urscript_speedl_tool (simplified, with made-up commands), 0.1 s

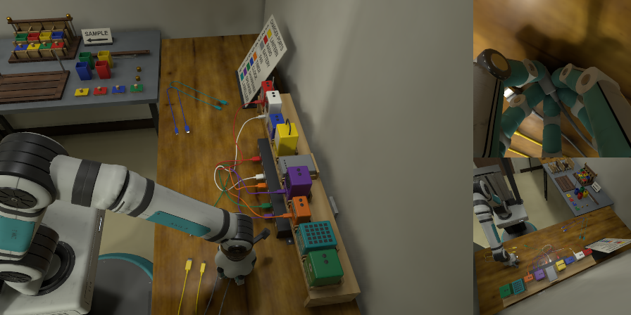R 2 888 307, -2 100 3, -30 2 -95, 18, tips 0 -24 145, 12 -4 148, 8 11 147, -8 10 147, -14 -4 148. Base. Camera 906, 1 78 63, 100 -1 0

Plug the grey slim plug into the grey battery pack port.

speedl(in_tool([0.000, 0.000, 0.000, 0.00, 0.00, 0.00]), a=5)
rq_move(230)
set_thumb([0.000, 0.000, 0.000])
set_index([-0.021, 0.010, 0.000])
set_middle([-0.015, -0.019, -0.001])
set_ring([0.000, 0.000, 0.000])
set_little([0.020, 0.005, 0.000])
set_base([0.000, 0.000, 0.00])
